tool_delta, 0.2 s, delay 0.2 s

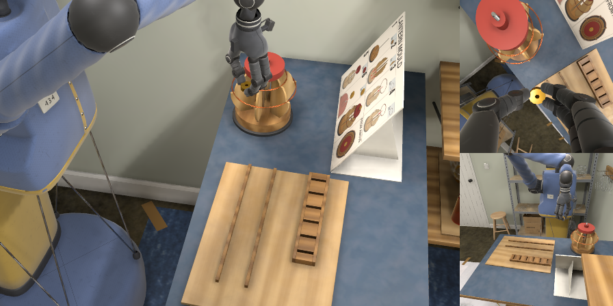R 34 1095 1328, -1 100 0, 64 1 -77, 19, tips 0 -22 177, 15 17 178, -15 22 178. Base. Camera 1353, -1 71 70, 100 1 0

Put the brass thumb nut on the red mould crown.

R588437468500500480485t500510497i500493498m500491497 B500500500
